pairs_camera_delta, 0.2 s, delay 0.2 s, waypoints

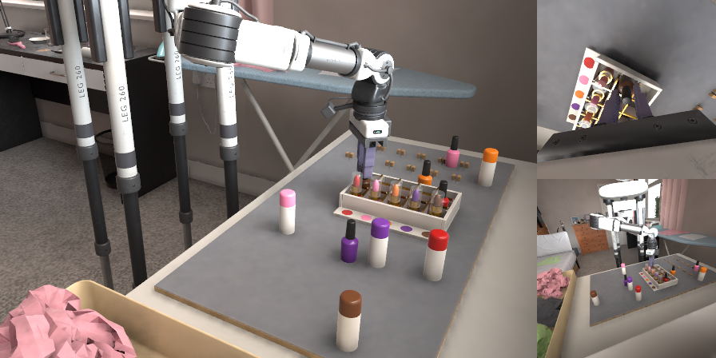R 208 -21 1099, 1 90 44, -15 -43 89, 24. Base. Camera 540, 0 -90 -43

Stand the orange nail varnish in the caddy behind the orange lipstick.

position x=+11 y=-25 z=-9 rotation rx=-0.6 ry=-0.2 rz=+0.0 grip=+12 | base forward=+0 left=+1 turn_left=+0.0
